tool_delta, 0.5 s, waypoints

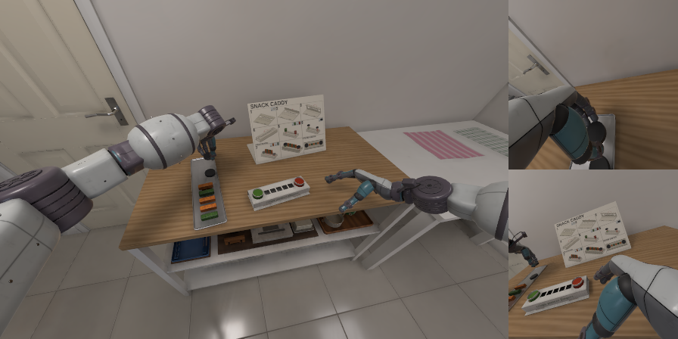R 312 504 413, -77 64 -1, -1 0 100, 119, tips 21 -14 152, 30 128 154, 6 130 155. L -223 505 652, 0 100 2, 73 1 -68, 43, tips 22 -26 153, 33 -89 155, 9 -89 154. Camera 1389, 0 68 73, 100 0 0

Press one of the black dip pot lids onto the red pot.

R499500500t500500500i500501500m500500500 L569677487500500521485t501488498i499506499m500505499
